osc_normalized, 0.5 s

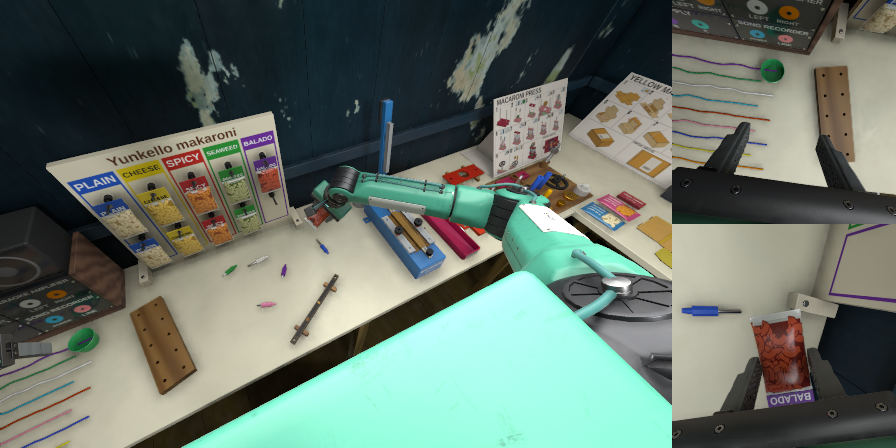R 672 -236 98, 45 13 -88, 78 42 46, 50. L 472 418 233, 34 0 -94, 0 -100 0, 73. Base. Camera 136 -20 748, 57 -28 -78, -43 -90 1

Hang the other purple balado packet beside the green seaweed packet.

[-0.091, 0.147, 0.056, -0.255, -0.411, 0.325, 0.10, 0.000, 0.000, 0.000, 0.000, 0.000, 0.000, -0.32, 0.000, 0.000, 0.000]
